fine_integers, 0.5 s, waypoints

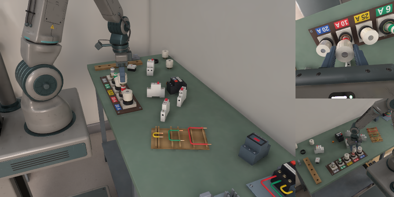R 365 195 913, 0 0 -100, 20 98 0, 39. Base. Camera 137 -729 1378, 30 80 -52, 94 -35 0
36477,19467,91309,-3176,-31253,-39,3903,0,0,0

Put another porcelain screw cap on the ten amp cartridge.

36668,19659,89492,-3186,-31253,-40,2903,1,2,1
